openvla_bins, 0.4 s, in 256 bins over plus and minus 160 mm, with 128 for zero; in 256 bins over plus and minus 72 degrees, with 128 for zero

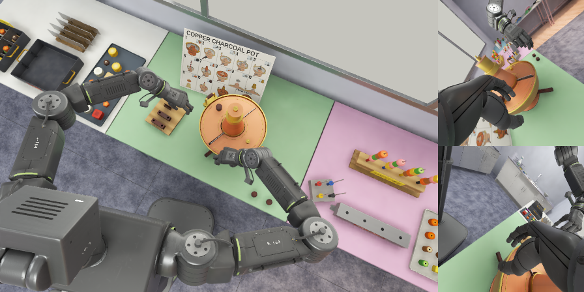R 25 68 1017, -4 25 97, -97 -26 3, 38, tips 13 14 105, 20 65 105, 6 64 105, -9 34 55, -18 33 50. L -148 -144 1039, 9 29 95, -95 -26 17, 37, tips 13 -15 104, 20 -64 105, 6 -65 105, -8 -33 55, -18 -33 50. Base. Camera 1228, 0 -26 -96

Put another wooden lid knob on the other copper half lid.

171 173 167 127 130 131 120 128 128 128 128 128 128 128 128 128 128 128 128 128 128 128 128 128 128 128 128 128 117 128 128 128 128 128 128 128 128 128 128 128 128 128 128 128 128 128 128
